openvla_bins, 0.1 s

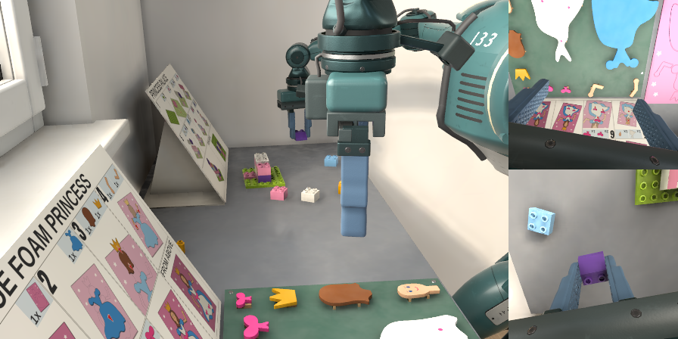R 124 -99 1457, 4 94 33, -98 11 -19, 31. L 96 25 509, 4 95 32, -19 32 -93, 110. Base. Camera 461, -4 -95 -32

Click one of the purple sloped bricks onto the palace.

119 132 113 128 131 129 0 128 128 128 128 128 128 255 128 128 128
